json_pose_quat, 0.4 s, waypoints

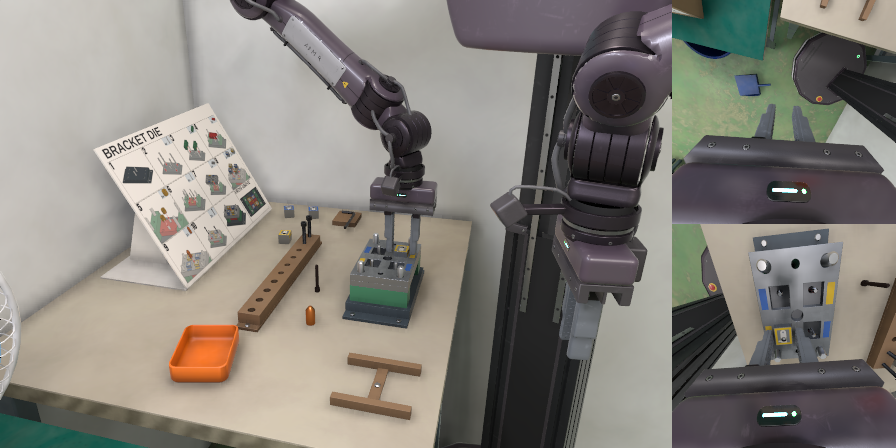R 43 -231 90, -1 0 -100, 37 -93 0, 32. L 299 139 185, 1 0 -100, -86 -50 0, 24. Camera 842 251 531, -72 -57 -39, -62 79 -1
{"right": {"position": [0.043, -0.231, 0.090], "rotation": [0.000, 0.982, 0.190, -0.003], "gripper": 0.032}, "left": {"position": [0.299, 0.139, 0.185], "rotation": [0.000, -0.867, 0.498, -0.003], "gripper": 0.024}}

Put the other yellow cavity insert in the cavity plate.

{"right": {"position": [0.044, -0.231, 0.091]}}
